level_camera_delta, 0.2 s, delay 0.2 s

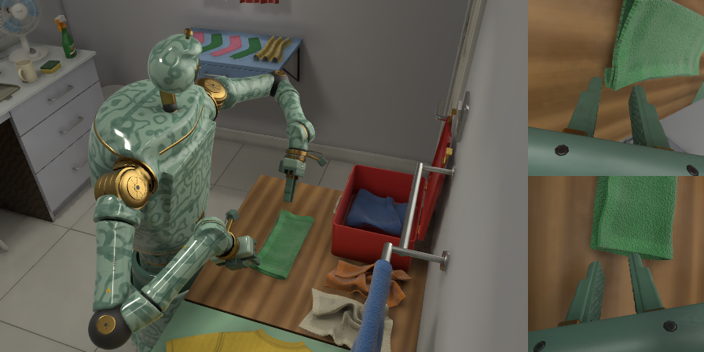R -74 965 869, 39 85 36, 92 -38 -11, 26. L 39 976 1143, -21 76 -61, -27 -65 -71, 28. Base. Camera 1026, -2 61 79, 100 4 0

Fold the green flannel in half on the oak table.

R511460465496515511508 L509464503518498487513
